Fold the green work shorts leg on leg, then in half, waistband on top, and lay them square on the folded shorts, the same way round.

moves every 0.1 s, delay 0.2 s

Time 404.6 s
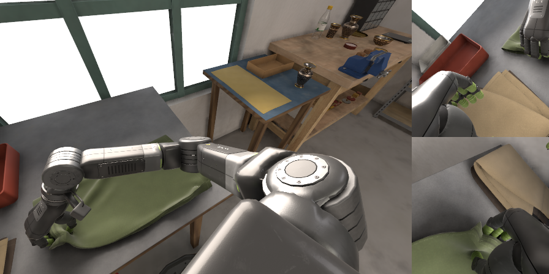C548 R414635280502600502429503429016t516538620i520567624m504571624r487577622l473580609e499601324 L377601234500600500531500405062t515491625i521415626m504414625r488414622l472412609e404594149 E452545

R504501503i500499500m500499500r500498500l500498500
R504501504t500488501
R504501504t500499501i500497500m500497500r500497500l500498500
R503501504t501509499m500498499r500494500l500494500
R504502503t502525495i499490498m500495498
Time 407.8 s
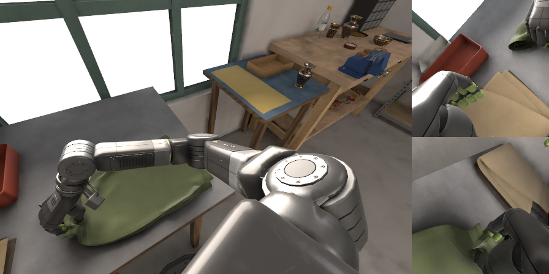C548 R419634285502600502429503429000t516546620i517562626m503559625r487555622l473556609e505601327 L377600234500600500531500405062t515491625i521415626m504414625r488414622l472412609e403594149 E452545

R499485497r500499499l500499500
R498483496
R498484496501500500500t503528484m501488494
R498483496r500499500
R499485497i503474489
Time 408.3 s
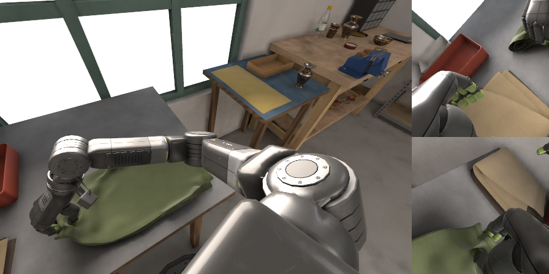C548 R418628283502600502429503429000t517546620i517562626m504559626r487554621l473555609e502599327 L377600234500600500531500405062t515491625i521415626m504414625r488414622l472412609e404594149 E452545

R500487497
R500491498l500499500
hold
R501498500500500499500r500499500
hold
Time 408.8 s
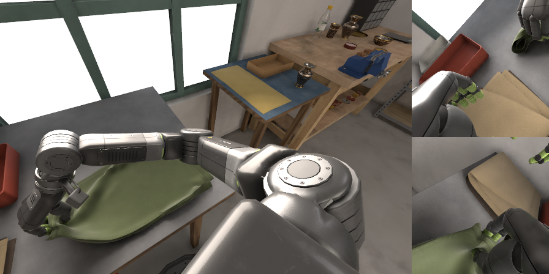C548 R417623282502600503429503429000t518546621i518563626m504559626r487554622l472555609e499596328 L377601234500600500531500405062t515491625i521415626m504414625r488414622l472412609e404594149 E452545

hold
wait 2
L501500502500501500500
L500503507500504498500
L499507516501508497500
L499512525501512495500e493511525
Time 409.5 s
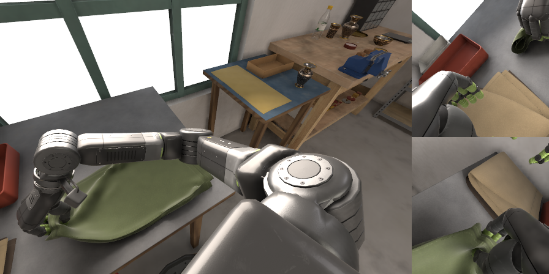C548 R417623282503600503430504429000t518546621i518563626m504559626r487553622l473555609e499596328 L377601235500600500530500405062t515491625i521415626m504414625r488414622l472412609e403594149 E452545

L499516535502516494500
L502518545503520494500
L505517554503524495500
L511516561503527497500e486502556
L515514566503530499500e486495560
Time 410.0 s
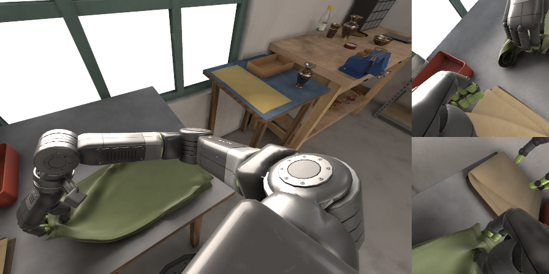C548 R417623282503600503429504429000t518546621i518563626m504559626r487553622l473555609e499596328 L377609253511599502501502400062t515491625i521415626m504414625r488414622l472412609e399599168 E452545

L518511567504530501500e487489560
L521507566504530503500e490484562
L521504560503528505500e492479559
L519500552502525506500e495476553
L516499543501522507500e497476546
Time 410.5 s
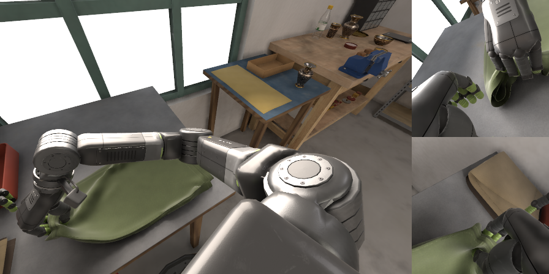C548 R417623281503600503429504429000t518546621i518563626m504559626r487553622l473555609e499596327 L385614282511599500457505410062t515491625i521415626m504414625r488414622l472412609e394596192 E452545

L513497534501517507500e499478537
L509497524501513506500e500483527
L506497515501508504500e501488517
L503498506
hold
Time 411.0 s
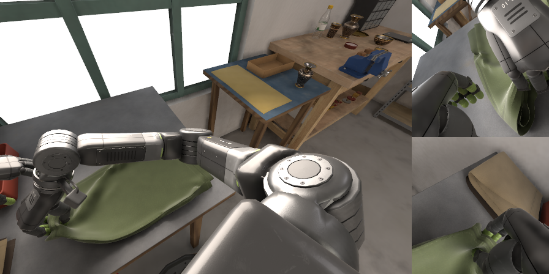C548 R417623281503600503429504429000t518546621i518563626m504559626r487553622l473555609e499596327 L390614299501600499430500428062t515491625i521415626m504414625r488414622l472412609e392585212 E452545

hold
hold
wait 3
L502498499
L502498499500501500500
L502498499
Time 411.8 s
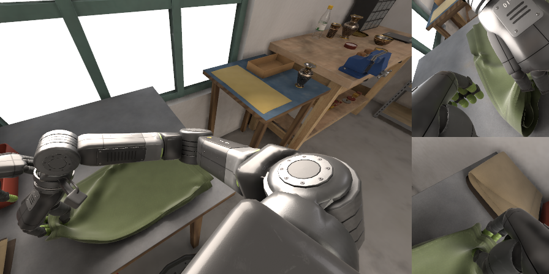C548 R417623281503600503429504429000t518546621i518563626m504559626r487553622l473555609e499596327 L391614300500600500429500429062t515491625i521415626m504414625r488414622l472412609e392584214 E452545

hold
hold
R501501500499500502500 L502501497t500501500i500499500m500499500r500499500l500499500
R501504500498500503500 L502504495501500499500t500502500i500498500m500498500r500498500
R502507500497501504500 L503507493l500498500
R502508499496501504500 L503508492501500499500t500503500i500498500m500498500r500498500
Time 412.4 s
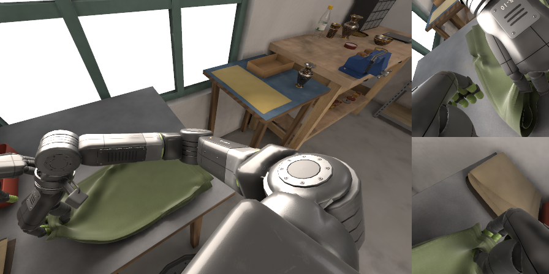C548 R417623281501600502430503429000t518547621i518563626m504559626r487553622l473555609e499596327 L391614300500600500429500430062t515492625i521414626m504414625r488414622l472411609e392584214 E452545

R503509500495500505500 L503509491501500499500l501499500
R503508500495500505500 L502510491t500503500i500498500m500498500r500498500l501498499
R502508501494500506500 L503511492501500499500i500498500
R502507500494500506500 L503512493502500499500t500502500i500497500m500498500r500498500
R502505500495500505500 L502514495i500498500
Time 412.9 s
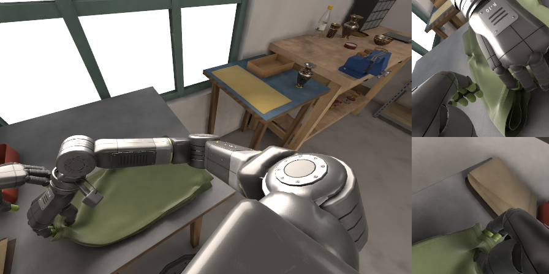C548 R417628281494600495429492430000t518547620i518563626m504559626r487553622l473555609e505601327 L392619296502600502429503430069t515495625i521412626m504411625r488411622l473409609e393588209 E452545

R502503500496500504500 L501514497501500499500r500498500
R501502500497500503500 L501514499m500499500
R501502500498500502500 L501514500501500499500t500501500l500499500
R501501500 L501513500
R501500500499500501500 L501513499
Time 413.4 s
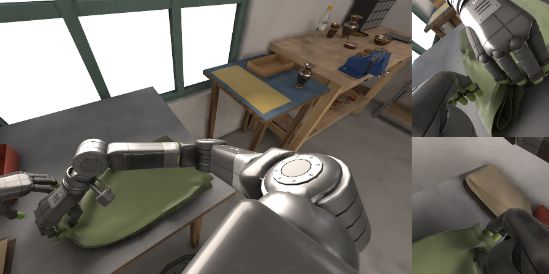C548 R417630281487598488430482430000t518547620i518563626m504559626r487553622l473555609e511605326 L392626294504600504429505430072t515497625i521410626m504410625r487409622l473408608e394592206 E452545

R501500500 L501512500
R501500500499500501500 L501511500i500499500
L501510500
L501508499
L501505499
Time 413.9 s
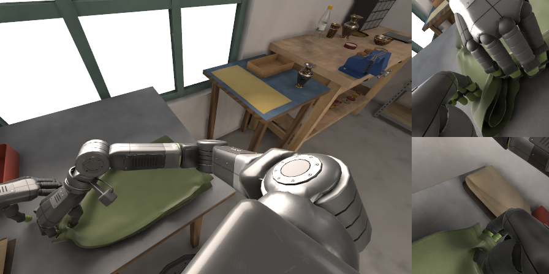C548 R417631281486598486431480431000t518547620i518563626m504559626r487553622l473555609e511606326 L392633295504600504429506430073t515497625i521409626m504409625r487409622l473407608e395594206 E452545

Lm500499500
R501499500
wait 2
L501501500i500499500r500503500l500502501
L502501501t500492500i500503500m500503500r500505500l500504501
Lt501478499i500510500m500506500l500504501
L503501501t501472498i500513500m500508500
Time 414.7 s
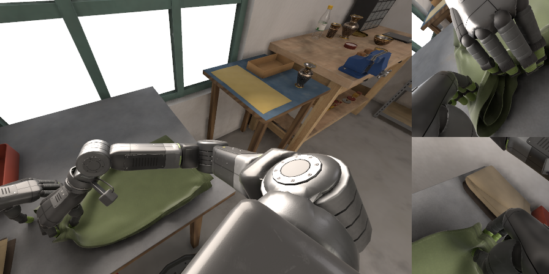C548 R417631281486598486431480431000t518547620i518563626m504559626r487553622l473555609e512606326 L392634295504600504429505430074t515498625i521409626m504409625r488410622l473408608e396595206 E452545

L503501501t503463494i500519499m500512499r500504500l500504500
L503501502t503463488i500524496m500517498r500509500l500509500
L502500501t502477492m500516498r500514500l500513500
L502500501t500491497m500512499r500513500l499510501
Lt499507503i500503499m500503500r500506500l500506500
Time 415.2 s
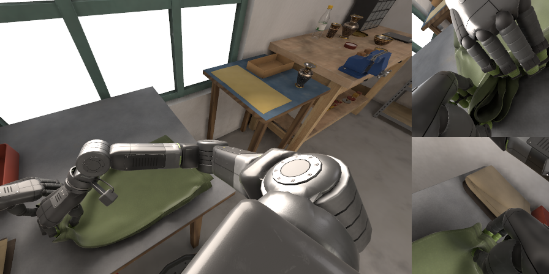C548 R417631281486598486431480431000t518547620i518563626m504559626r487553622l473555609e512606326 L393634296504600504429506430021t517461620i521426625m504422624r488417622l473416609e396595207 E452545

L502500501500500500500t498518506i500497501m500498501l500502500
L502500501t498527507i500490502m500493502r500496500l500497499
L503499501t498522506i500493502m500496502r500500499l500499500
L503499501i500493502m500496502r500500499
L503500502t499501501i500500501m500501501r500503500l500503500
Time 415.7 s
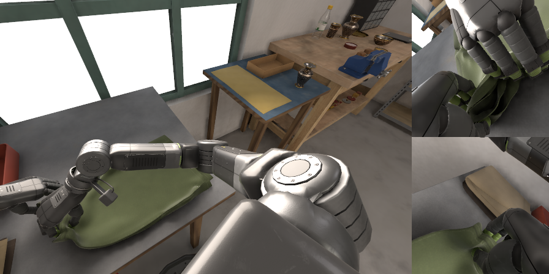C548 R417631281486598486431480431000t518547620i518563626m504559626r487553622l473555609e512606326 L394635296504600504429506430021t516467622i521432624m504430624r488427622l472425609e396595207 E452545

L503500502t500494499r500506500l500506500
L503500502t501484497i500507499m500503499l500506500
L503500502t502472492i500513497m500506498r500505500l500505500
L503500501t504465486i499519494m500509497
L503500501t504469485i499519494m500510497r500503500l500503500
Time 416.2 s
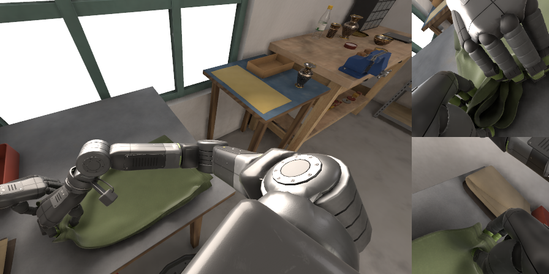C548 R417631281486598486431480431000t518547620i518563626m504559626r487553622l473555609e512606326 L395634297504600504429506430028t515473624i521430625m504430625r488432621l472429609e396595208 E452545

Lt503479489m500509498r500504500l500504500
L502500501t503479489i500517494
L502499501t503478488i500518494m500508498r500504500l500504500
L503500502t503477487i499519493m501509497r500503500l500503500
L503500502r500503500l500503500
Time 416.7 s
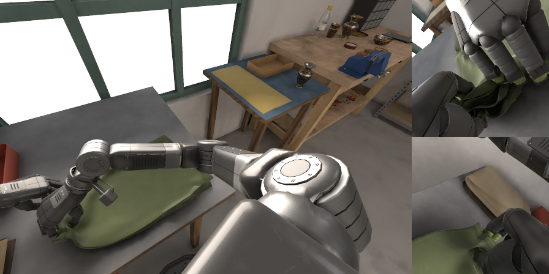C548 R417631281486598486431480431000t518547620i518563626m504559626r487553622l473555609e512606326 L396634298504600505429506430001t517454619i521437624m504437623r488437622l472435609e397595209 E452545

L503500502t503476486i499520492m501509497
L503500501m500509497r500502500
L503500501l501501500
L504500501m500510497
Li498521492r500501500l500501500
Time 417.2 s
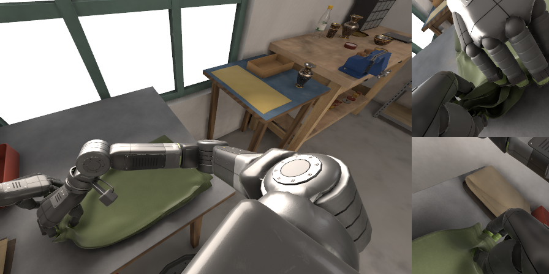C548 R417631281486598486431480431000t518547620i518563626m504559626r487553622l473555609e512606326 L396634299504600505429506430001t517453620i521438624m504438624r488440622l472438609e397595209 E452545

Lt503475485l500501500
Lm501510496r500501500l500501500
Lt503474485i499522492r500501500l500502500
hold
Lr500501500
Lt504473485i501523491m500510496r500502500
Lt504473484
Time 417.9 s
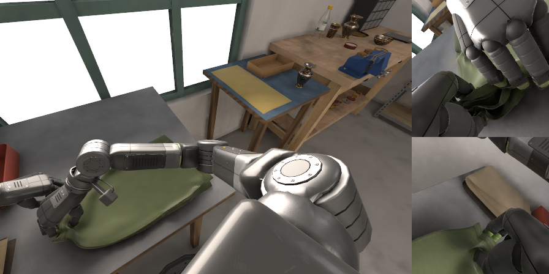C548 R417631281486598486431480431000t518547620i518563626m504559626r487553622l473555609e512606326 L397634299504600504429506430000t517454620i519438625m504439624r488442622l472441609e397596209 E452545

Lm501511496l500501500
Lt502473484m501511496r500501500
hold
R501497499 L501498500t501472483l500501500
R501492500 L501494501i495523490m500511495r500501500
R501488500 L500489502499500501500
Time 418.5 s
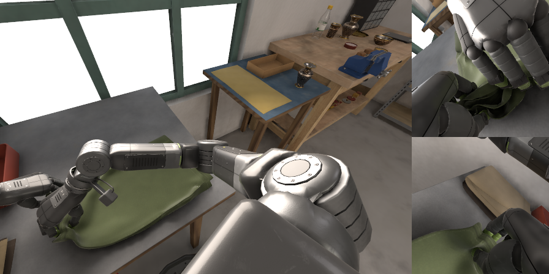C548 R417631281486598486431480431000t518547620i518563626m504559626r487553622l473554609e512606326 L397634299504600505429506430000t519454621i525438626m504440625r488445622l472442609e397595209 E452545

R502485501 L500484503i497524490
R503484500 L500482504499500501500
R502482501 L500481505499500501500
R503482502 L501480505499500501500
R505481503 L502479505499500501500
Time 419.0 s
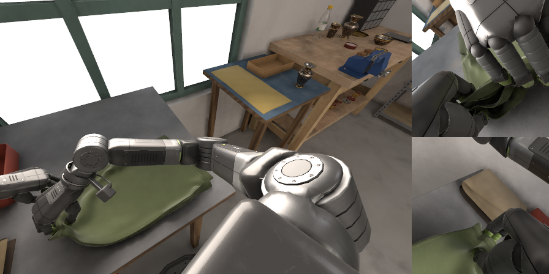C548 R418625281485598486431480431000t518547620i518563626m504559626r487553622l473555609e511604327 L396628300503600503429505430000t518453621i521438626m503441625r488445622l472443609e396593211 E452545

R507480504 L504478505499500501500
R508479506 L506478507
R509479508 L508477509499500501500e497486511
R511479510 L509476511
R512479511 L509476512499500501500
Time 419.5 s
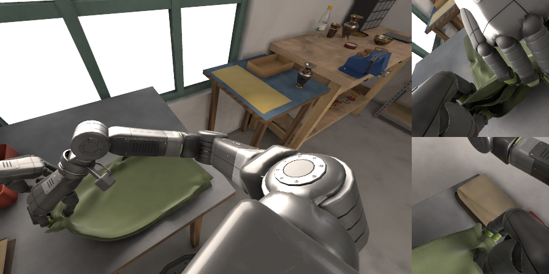C548 R420616284485598486431480431000t518547620i518563626m504559626r487554622l473555609e511601330 L398618303502600502429503430000t518453621i522438626m503441625r488445622l472443609e395588215 E452545

R513480511 L510477513
R513481511 L511478514499500501500
R513481510 L511478514t502472483
R513482511499500500500 L511480513499499502500
R513483511499500501500 L511481513
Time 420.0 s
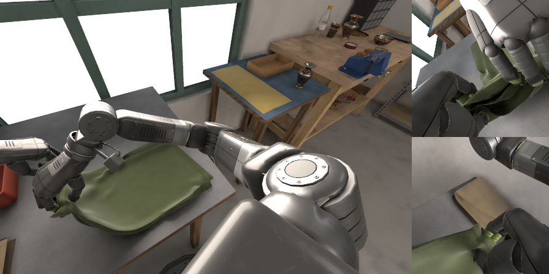C548 R426606290485598486431480431000t518547621i518563626m504559626r487555622l473555609e515596335 L403607310501600500429500430000t519453621i522438626m503441625r488445622l472443609e395581223 E452545

R514484511 L512482514
R514485511 L513483514500499501500
R514486511499500500500 L513484513499499502500
R514487511 L513485512
R514488511 L512486512499499501500
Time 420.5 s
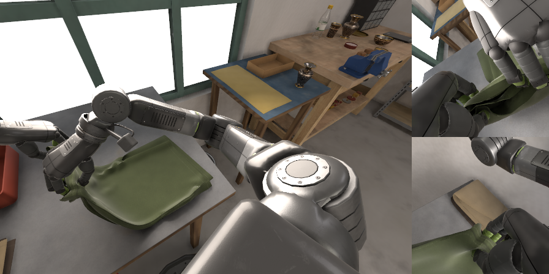C548 R432599295484598485431478431000t518547621i518563626m504559626r487555623l473555609e519593338 L408599316499600498430498429000t519453621i522438626m503441624r488445622l472443609e397576229 E452545

R513489510500500501500 L512488512500498501500
R512491509 L512489511
R511492508e512494506 L512490510500499501500
R510493508499500500500 L510491509
R509493507 L509492508499499501500
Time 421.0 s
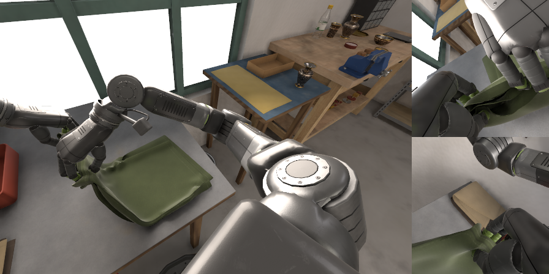C548 R438594301483597484431477431000t518547621i518563626m504559626r487555623l473555609e526590341 L415593322497600497431496428000t519453621i522438626m503441624r488445622l472443609e401571237 E452545

R507495505 L506494506
hold
L500498500
hold
hold
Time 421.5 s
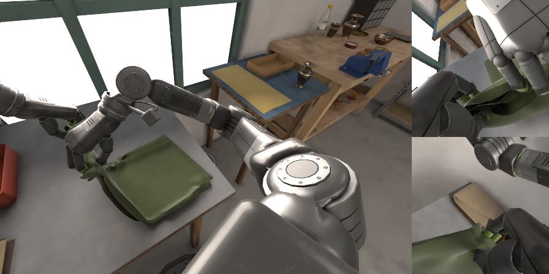C548 R441592304483597483431476431000t518547621i518563626m504559626r487555622l473555609e529589342 L418591325496600496432494427000t519453621i522438626m503441624r488445622l472443609e403569240 E452545

hold
R504499502 L503499502
R507499505499500501500 L506498505500500501500
R510499508 L510498508499499502500
R511498510498501502500 L512497509
R512498511 L513498510498499502500
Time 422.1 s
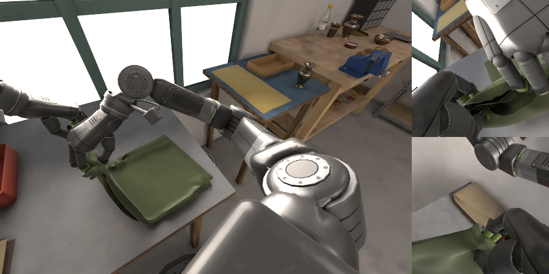C548 R442591306482597483431475432000t518547620i518563626m504559626r487555622l473555609e532589342 L420591327496600495432494427000t519453621i522438626m503441624r488445622l472443609e405568242 E452545

R511498510498501502500 L513498510e508487511
R510498509 L512498508e506487510
R508498507499501501500 L509497506499499501500e504488506
R505498504 L506498503e504493505
hold
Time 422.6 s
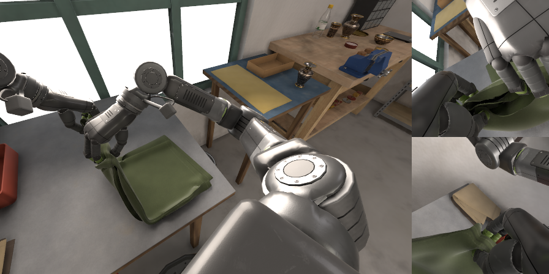C548 R447591310479596480431472433000t518547620i518563626m504559626r487554622l473555609e538589342 L425591331494600493433490427000t519453621i522438626m503441624r488445622l472443609e407564246 E452545

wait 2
R500499498
hold
R500499498 L500499498
R499499497 L499499498
hold
R500499497
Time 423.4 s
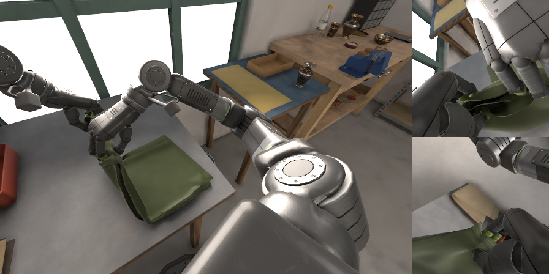C548 R448591312479596480431471434000t518547620i518563626m504559626r487554622l473555609e540589342 L427590332493599492433489426000t519453621i522438626m503441624r488445622l472443609e408562247 E452545

hold
hold
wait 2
R499499498 L499498498
R498499497500499500500 L498498497 B500500498
R497499497 L497498496 B500500496
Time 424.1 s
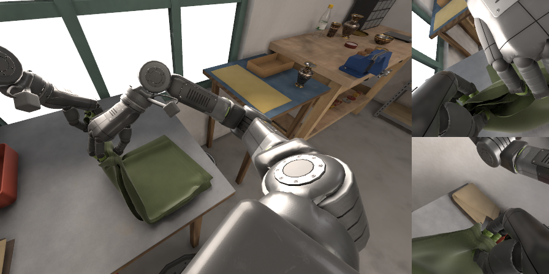C548 R448591311479596480431471434000t518547620i518563626m504559626r487554622l473555609e540589342 L426590332493599492433489426000t519453621i522438626m503441624r488445622l472443609e408562247 E452545

R496498496500499500500 L495499495501499500500 B500499494
R495498495500499500500 L494499493500498500500 B500499493
R494499494500498501500 L492499492500498500500 B500499491
R493499493500498500500 L491499492500498500500 B500499489
R492499492500497500500 L489499491500497500500 B500499487
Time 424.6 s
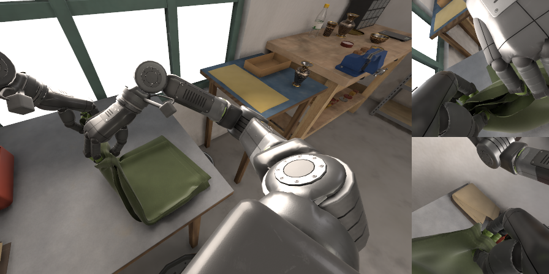C548 R446591310479596480432471432000t518547620i518563626m504559626r487554622l473555609e537589342 L424590330493599492435489425000t519453621i522438626m503441624r488445622l472443609e406563244 E452545

R491498492500497500500 L489498489500497500500 B500499486
R490499491500497500500 L488498488500497500500 B500499485
R488499490500497500500 L486498487500496500500 B499499484
R488499489500496500500 L485499486500496500500 B499499482
R487498488500496501500 L484499484500496500500 B500499480
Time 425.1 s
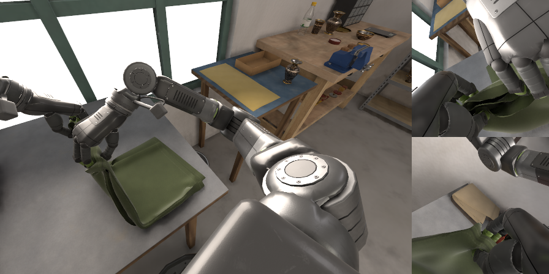C548 R442591307481596479435471429000t518547620i518563626m504559626r487554622l473555609e531590342 L419590326494599492438490422000t519453621i522438626m503441624r488445622l472443609e402564240 E452545

R487498487500496501500 L484499483500496500500 B500498479
R486499487500496500500 L483499484500496500500 B500498479
R486499486500495500500 L483498482500495500500 B500498478
R486498485501495500500 L483498481500495500500 B500498477
R485499484501495500500 L482499480500495500500 B499498476
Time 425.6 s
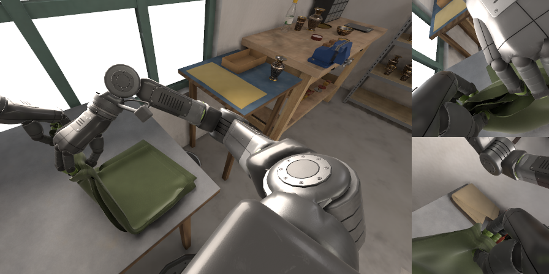C548 R435591301482596477441471425000t518547620i518563626m504559626r487554622l473555609e522590340 L411590319494599491444490418000t519453621i522438626m503441624r488445622l472443609e397566233 E452545

R485498484500495500500 L482499480500495500500e489502480 B499498475
R486499484500495500500 L483498479500495500500e488499478 B500498475
R486498483500495501500 L482498478500495500500e489501478 B500498474
R485499483500495501500 L482499478500494500500 B500498475
R486499482500494500500 L483499477500494500500 B500498474
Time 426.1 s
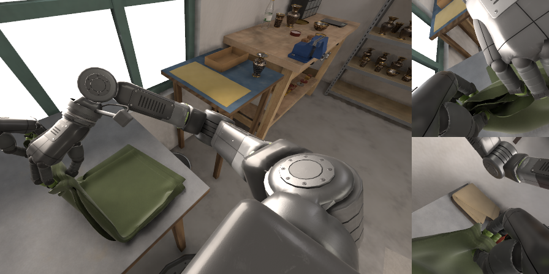C548 R428591294484596476448471420000t518547620i518563626m504559626r487554622l473555609e511590338 L402590310495599491451490413000t519453621i522438626m503441624r488445622l472443609e391568223 E452545

R486499482500494500500 L484499477500494500500 B500498474
R487499482500495500500 L484499477499495500500 B499498474
R487499482500495500500 L484499477499495500500 B499498475
R489498482500495500500 L486498478500495500500 B500498475
R488498483500495501500 L486499478500495500500 B500498475
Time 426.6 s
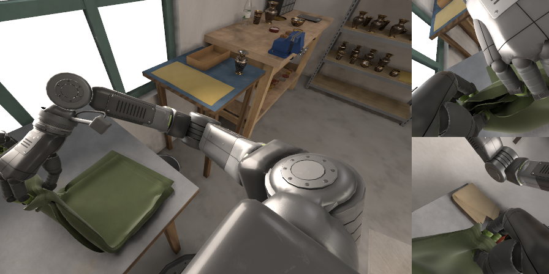C548 R420591285487596475456471415000t518547620i518563626m504559626r487554622l473555609e501588333 L393590298496599490460489409000t519453621i522438626m503441624r488445622l472443609e387570211 E452545

R489499483500495501500 L486499479500495500500 B500498476
R490499484500495500500 L487499478500495500500 B500498477
R491498484500496500500 L489498479500495500500 B500498478
R491499484500496500500 L490499480500496500500 B500498479
R492499485500496500500 L491498481500496500500 B500499480
